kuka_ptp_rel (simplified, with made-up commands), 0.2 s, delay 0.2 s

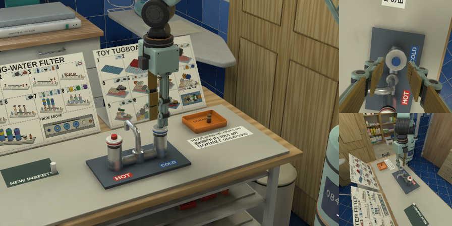R joints 43 29 118 0 32 138, 506 -442 174, 1 0 -100, 1 100 0, 50. Torso joints 151. Camera 1171 810 886, -44 -78 -44, -87 49 1

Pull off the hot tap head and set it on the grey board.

PTP_REL {A1 -2.41, A2 1.94, A3 -4.90, A4 0.00, A5 2.92, A6 2.41}
GRIP(67.4)
